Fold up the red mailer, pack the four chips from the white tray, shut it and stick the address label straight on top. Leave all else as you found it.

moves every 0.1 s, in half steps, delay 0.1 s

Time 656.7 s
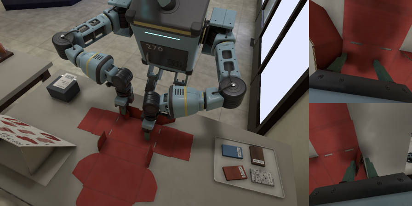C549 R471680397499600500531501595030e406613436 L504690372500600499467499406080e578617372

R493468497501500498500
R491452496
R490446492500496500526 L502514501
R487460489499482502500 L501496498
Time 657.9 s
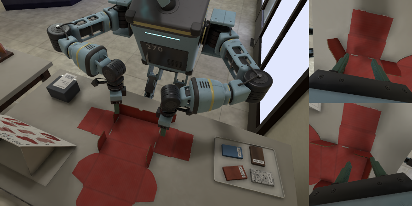C549 R462666390494600495480503598056e403604438 L522669366501600504468504405066e596607372

R486500480499464504500e500490500 L536492585505498498500e534492507
R486502480499462504500 L529500595505498498500e526494506
R485500479496462505500 L527502596505500498500
R487502478496464505500 L523510595505500498500
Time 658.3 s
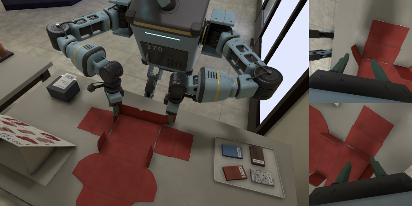C549 R458666385493599492453504588056e403603438 L530667383502600507469507405066e604605373

R489508479498464506500 L519524589505498498500
R490512481498462506500 L502552565505498498500
R491516484498462506500 L488570541505498498500
R492522488498462506500 L488552521
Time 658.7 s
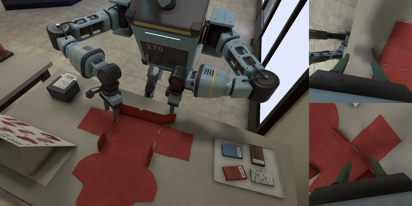C549 R456667381492599487430504572056e403603438 L532673399503600509470509405065e604609373

R495526492499464504500 L493526506
R498524495497464503500 L498502499
R500524500498462506500
R499526502498462506500
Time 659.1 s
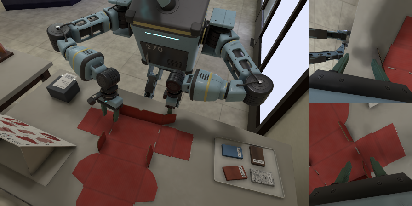C549 R455672380493598483413502550056e403605439 L531679401503599511470512405066e601614373

R500534500498466506500
R500558500499478504500
R502578501500490500500
R502564501
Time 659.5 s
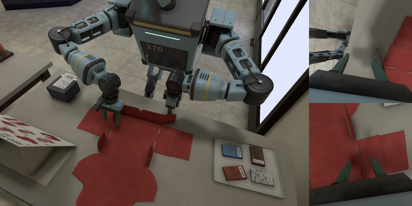C549 R455682380493598481405499531056e402609439 L531679401503599511470512405066e601614373

R500536500
R500518500
R500516500e503500497
R500516500
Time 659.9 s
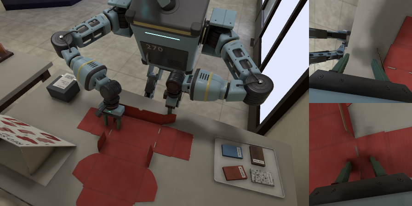C549 R455690380494598481405500530056e403614439 L531679401503599511470512405066e601614373

R500522500
R500524500
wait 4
L500500496
L498500495
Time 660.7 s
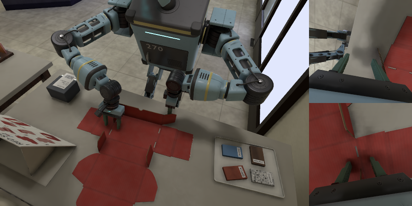C549 R455690380494598480405500530056e404613439 L531679402503599511470512405066e601614373

hold
hold
L502500494
L513500477495500502500
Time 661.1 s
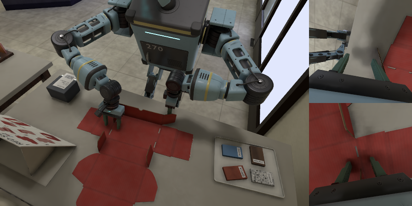C549 R455690380494598480405500530056e404613439 L530679401503599511470512405066e601614373

L522502459490498503500
L519502445488498504500e534484507
L507502438488500504500
L492500439490500503500
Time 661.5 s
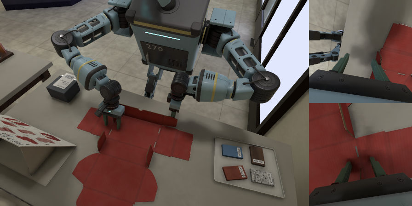C549 R455690380494598480405500530056e403613439 L534679393501600504471504404066e607612375

L479500443495500502500
L466500450497500501500
L454502458
L444502474
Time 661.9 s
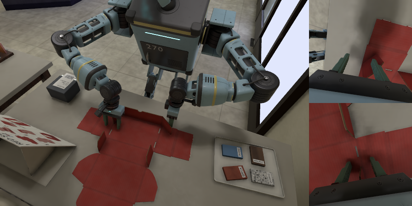C549 R455690380494598480405500530056e403614439 L529679382500600500471500404065e606611374

L440500488
L442500505
L444500517499500502460e445498493
L454502519499500502460
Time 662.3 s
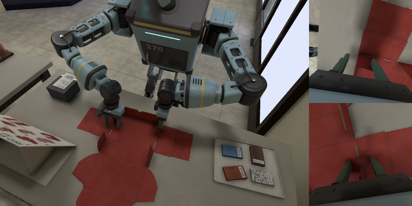C549 R455690380494598480405500530056e403614439 L517679381500600500471500404066e594612372

L464500514500500500460
L477502508
L483502504500500500460
L491502501500500500460
